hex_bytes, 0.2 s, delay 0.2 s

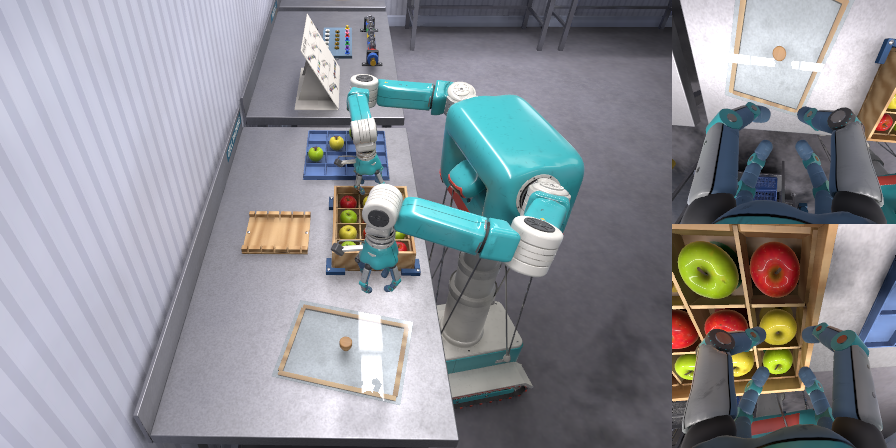R 104 956 1245, 13 99 10, 70 -16 70, 53, tips 0 -33 123, 33 0 123, 0 33 123, -33 0 123. L 87 823 726, 0 100 0, -76 0 65, 42, tips 0 28 123, 28 0 123, 0 -28 123, -28 0 123. Base. Camera 1067, 0 67 74, 100 0 0

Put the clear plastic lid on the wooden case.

9E295D7928898148033D880072C8018D68008018008D480172580080183E84488E8027FA62EAAA800800800800800800800800800800800800800800800
